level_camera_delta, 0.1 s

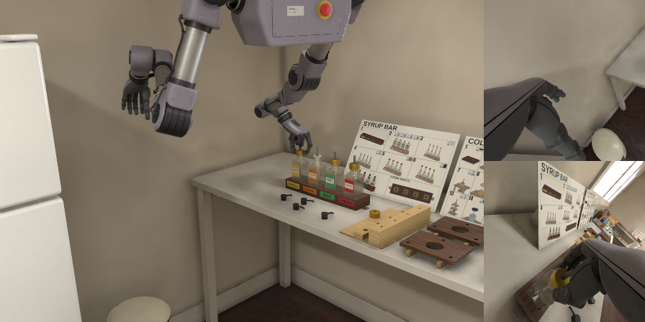R 222 539 1904, 0 100 0, 86 0 -51, 35, tips 15 22 124, 23 73 126, 5 70 125, -12 43 55, -28 40 51. L -350 307 1619, 0 100 0, 43 0 -90, 96, tips 15 12 123, 26 -105 124, 5 -106 125, -16 -106 122, -40 -102 103. Base. Camera 703, -1 29 96, 100 4 0

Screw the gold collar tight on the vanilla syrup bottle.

R500501500500476500511t500494500i500504499m500507500r500499505l501498505 L500500500t500500500 B500500500
